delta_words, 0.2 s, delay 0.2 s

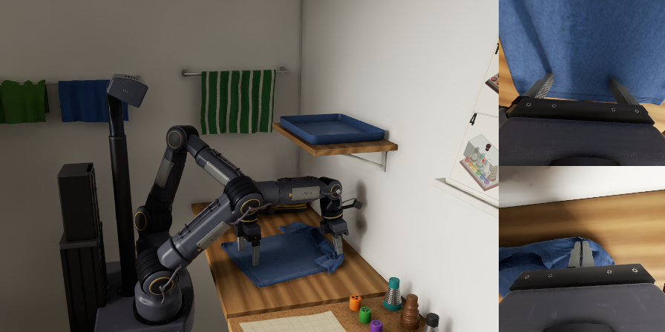R 290 689 1403, 20 98 4, 21 0 -98, 2. L -12 713 1424, 0 100 0, 41 0 -91, 110. Base. Camera 729, 0 27 96, 100 1 0

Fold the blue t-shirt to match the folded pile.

R right 0 tipaway 0 close 1 L down 3 B500500500
